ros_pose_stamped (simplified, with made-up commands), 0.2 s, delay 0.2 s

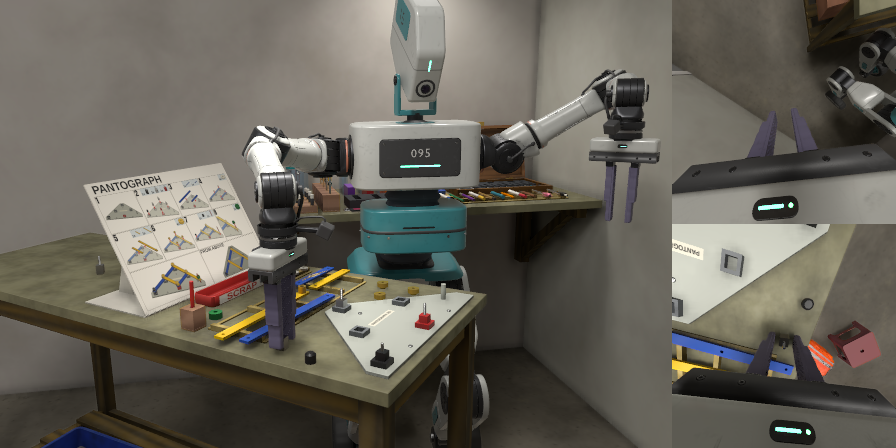R 625 -333 24, 0 0 -100, 90 -44 0, 34. L 379 389 167, 0 0 -100, -63 -78 0, 27. Base. Camera 1586 -280 435, -98 5 -22, 5 100 -2
right_pose: {position: {x: 0.6255, y: -0.3333, z: 0.0237}, orientation: {x: 0.848, y: 0.531, z: 0.000, w: 0.000}}
right_gripper: {position: 0.0339}
left_pose: {position: {x: 0.3787, y: 0.3895, z: 0.1674}, orientation: {x: -0.943, y: 0.332, z: 0.002, w: 0.000}}
left_gripper: {position: 0.0271}
base: {forward: 0.0000, left: 0.0000, turn_left: 0.000}

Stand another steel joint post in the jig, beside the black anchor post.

right_pose: {position: {x: 0.6257, y: -0.3335, z: 0.0236}, orientation: {x: 0.848, y: 0.531, z: 0.001, w: -0.001}}
right_gripper: {position: 0.0014}
